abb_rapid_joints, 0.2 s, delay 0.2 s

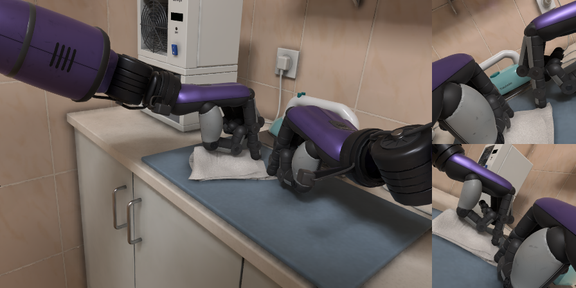R joints -63 120 46 112 -21 -27 130, 892 -352 872, 51 31 -80, 79 19 58, 0, tips 37 77 141, 30 84 218, 11 76 130, -17 70 116, -39 68 105. L joints 104 -7 -126 49 -149 -14 -85, 967 -302 876, 13 -52 -85, -52 69 -50, 0, tips 37 -77 140, 30 -84 218, 10 -76 130, -18 -70 115, -39 -68 104. Torso joints 340. Camera 169 -255 1204, 93 5 -37, 8 -99 7
T_ROB_R: MoveAbsJ [-63.4,120.2,45.7,111.6,-21.4,-26.8,129.9], vmax, fine, tool0;
T_ROB_R: g_MoveTo 0.0;
T_ROB_R: Set_thumb [36.9,76.7,140.5];
T_ROB_R: Set_index [30.0,84.2,218.1];
T_ROB_R: Set_middle [10.8,76.0,130.2];
T_ROB_R: Set_ring [-17.5,70.3,115.9];
T_ROB_R: Set_little [-38.7,68.2,104.6];
T_ROB_L: MoveAbsJ [103.5,-6.6,-126.5,49.5,-148.9,-14.3,-85.0], vmax, fine, tool0;
T_ROB_L: g_MoveTo 0.0;
T_ROB_L: Set_thumb [36.7,-77.3,140.3];
T_ROB_L: Set_index [30.0,-84.4,218.1];
T_ROB_L: Set_middle [10.5,-75.8,129.7];
T_ROB_L: Set_ring [-17.9,-69.9,115.3];
T_ROB_L: Set_little [-39.2,-67.6,104.3];
Set_torso [339.8];

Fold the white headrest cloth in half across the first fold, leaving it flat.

T_ROB_R: MoveAbsJ [-60.7,120.9,42.8,111.4,-22.0,-26.3,132.2], vmax, fine, tool0;
T_ROB_R: Set_thumb [36.9,76.8,140.5];
T_ROB_R: Set_index [30.0,83.2,218.1];
T_ROB_R: Set_middle [10.3,76.1,130.2];
T_ROB_R: Set_ring [-17.5,70.8,116.1];
T_ROB_R: Set_little [-38.7,68.3,104.6];
T_ROB_L: MoveAbsJ [103.0,-6.6,-126.4,49.3,-148.9,-14.3,-85.2], vmax, fine, tool0;
T_ROB_L: Set_thumb [37.0,-77.6,140.8];
T_ROB_L: Set_index [29.7,-83.7,217.6];
T_ROB_L: Set_middle [10.4,-75.8,129.7];
T_ROB_L: Set_ring [-17.9,-69.9,115.2];
T_ROB_L: Set_little [-39.1,-67.6,104.2];
Set_torso [342.5];
